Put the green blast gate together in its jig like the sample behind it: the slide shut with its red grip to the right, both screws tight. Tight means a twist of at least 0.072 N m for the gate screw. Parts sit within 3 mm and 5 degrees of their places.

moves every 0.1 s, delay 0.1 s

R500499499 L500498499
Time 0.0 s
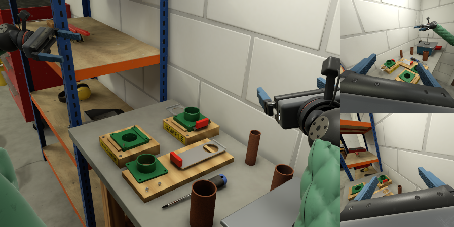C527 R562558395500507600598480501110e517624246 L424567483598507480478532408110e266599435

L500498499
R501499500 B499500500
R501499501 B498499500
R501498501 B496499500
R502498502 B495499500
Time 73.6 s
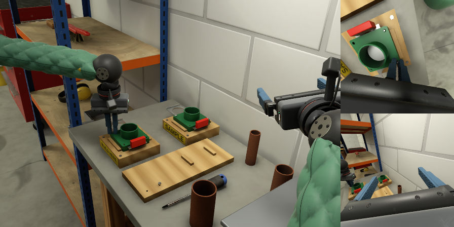C527 R562558394501507600598480501110e509620245 L455631462500600500400500507008e330558471

L499498499500558500500
L499498499500557500500
L500498499500558500500
L500498499500555500500
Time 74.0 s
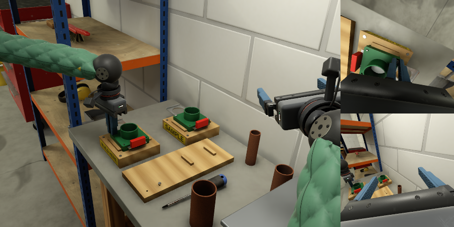C527 R562558394501507600598480501110e509620245 L455631462500600500437500578008e330554472

L500498499500536500500
L500498499500515500506
hold
hold
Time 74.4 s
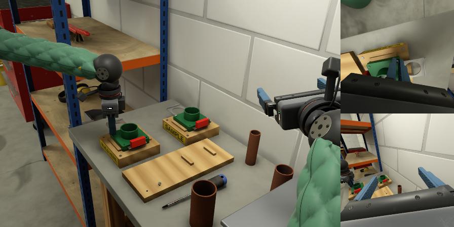C527 R562558394501507600598480501110e509620245 L455631462500600500485500599011e331553473

hold
L499499499
hold
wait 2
L499496499501492500500
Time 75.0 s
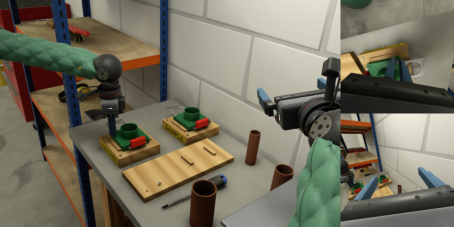C527 R562558394501507600598480501110e509620245 L455631462500600500485500599014e331553473

L499493499501482500500
L500494499500465500500
L500497499500451500500e506505499
L500499499500444500500
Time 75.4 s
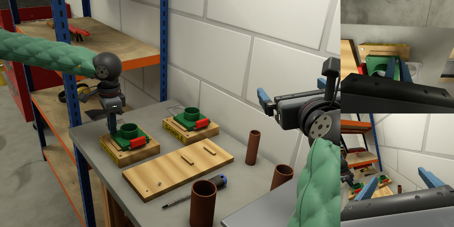C527 R562558394501507600598480501110e509620245 L455629462500600500451500587014e330553472

L500498499500446500500
L499498499500464500500
L499498499500486500500
hold
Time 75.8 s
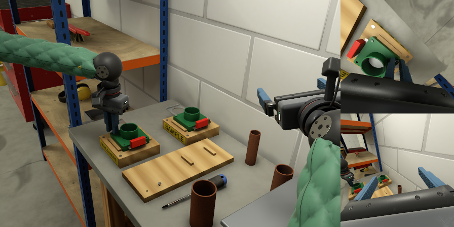C527 R562558394501507600598480501110e509620245 L455629462500600500410500543014e330555472

L500499499500500500495
hold
hold
L499498499500501500497
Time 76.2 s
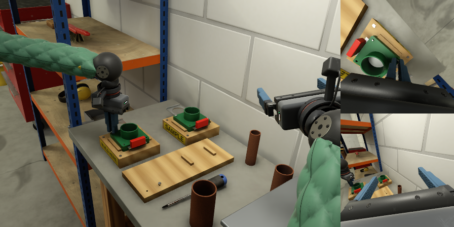C527 R562558394501507600598480501110e509620245 L455629462500600500409500542007e330555472

hold
hold
L500499499
L500503499
L500508499
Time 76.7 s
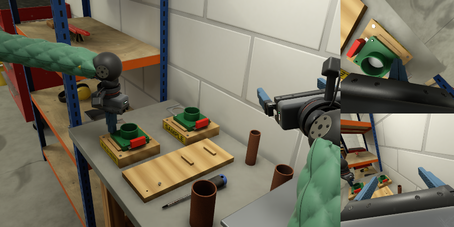C527 R562558394501507600598480501110e509620245 L455629462500600500410500543000e330556472

L499511499
L499514499500501500500
L499517500500507500500
L499519500500517500500
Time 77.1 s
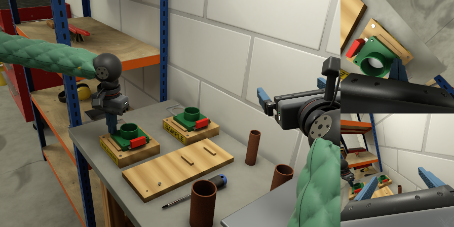C527 R562558393501507600598480501110e509620246 L455630462500600500410500544000e330556472

L499519500500535501500
L499519499500550501500
L499520499500557500500
L499519499499555500500
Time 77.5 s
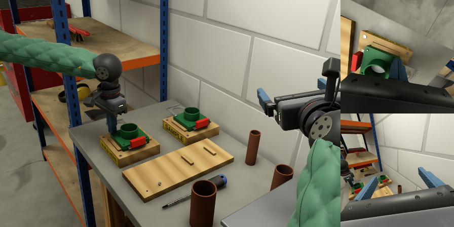C527 R562558394501507600598480501110e509620246 L455630462500600500445500584000e331554472

L498516499500536500500
L498511500
L498504500500504500500
L498497500500501500514
